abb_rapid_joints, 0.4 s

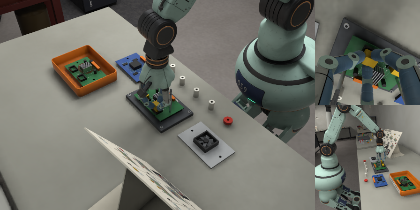R joints -3 18 112 -1 39 87, 424 22 55, 1 0 -100, 11 -99 0, 13, tips 0 -13 146, 13 7 147, -14 8 146. Torso joints 212. Base. Camera 751 629 732, -34 -63 -70, -88 48 0
MoveAbsJ [-2.9,17.9,112.3,-0.7,39.4,87.1], vmax, fine, tool0;
g_MoveTo 13.0;
Set_thumb [0.0,-12.6,146.0];
Set_index [13.3,7.1,147.0];
Set_middle [-14.0,7.5,146.4];
Set_torso [212.0];
Set_base [0.0,0.0,0.0];

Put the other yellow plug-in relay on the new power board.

MoveAbsJ [-2.9,18.7,112.7,-0.7,38.1,87.2], vmax, fine, tool0;
g_MoveTo 0.6;
Set_thumb [0.0,-9.3,144.2];
Set_index [3.2,4.0,142.3];
Set_middle [-4.0,3.6,141.5];
